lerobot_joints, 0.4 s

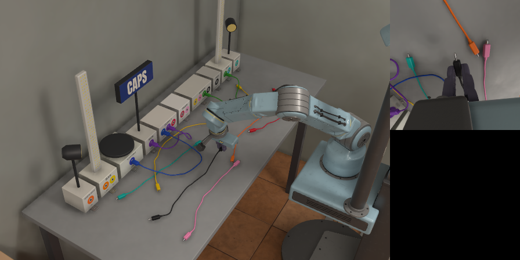R joints -69 50 -55 105 16 63 78, 481 228 65, -2 -24 -97, -100 6 0, 11. Torso joints 464. Base. Camera -167 1444 1286, 41 -65 -64, -84 -54 1
{"j1.pos": -68.7, "j2.pos": 49.5, "j3.pos": -54.8, "j4.pos": 104.6, "j5.pos": 15.6, "j6.pos": 63.2, "j7.pos": 77.9, "grip.pos": 16, "t1.pos": 463.7, "forward.pos": 0.0, "left.pos": 0.0, "turn_left.pos": 0.0}

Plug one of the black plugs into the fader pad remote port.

{"j1.pos": -59.7, "j2.pos": 44.2, "j3.pos": -50.6, "j4.pos": 108.1, "j5.pos": 13.4, "j6.pos": 52.0, "j7.pos": 60.7, "grip.pos": 0, "t1.pos": 463.7, "forward.pos": 0.1, "left.pos": 0.2, "turn_left.pos": 0.0}
